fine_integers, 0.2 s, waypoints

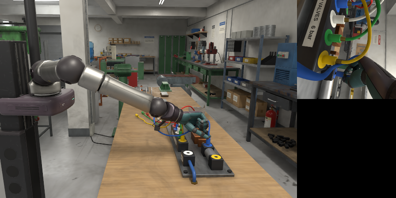R 802 -171 95, 70 -43 -57, 57 81 10, 0, tips 13 38 124, 16 57 126, 7 45 66, -10 42 59, -22 41 53. Base. Camera 603 -1061 450, -4 97 -22, 100 5 1
80195,-17129,9529,7176,20645,-2379,0,1312,3841,12419,1587,5738,12612,685,4458,6580,-1029,4197,5866,-2158,4071,5310,0,0,0

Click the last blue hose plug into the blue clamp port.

79921,-17477,7992,6462,20906,-2089,0,1615,4988,12072,1785,4334,12159,684,4454,6368,-1031,4305,5669,-2138,4127,5202,-5,6,-3
